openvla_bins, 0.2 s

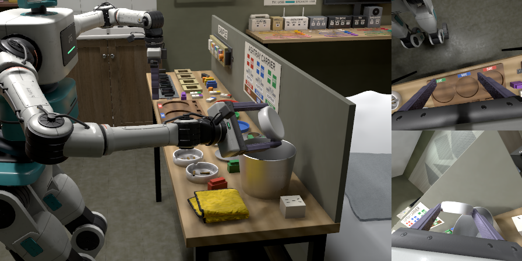R 190 -13 1176, 82 -8 57, 27 92 -27, 96. L -148 -147 1686, 0 93 36, -6 -36 93, 128. Base. Camera 606, 0 -93 -36

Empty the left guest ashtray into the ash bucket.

128 128 128 128 128 128 170 128 128 128 128 128 128 255 128 128 128
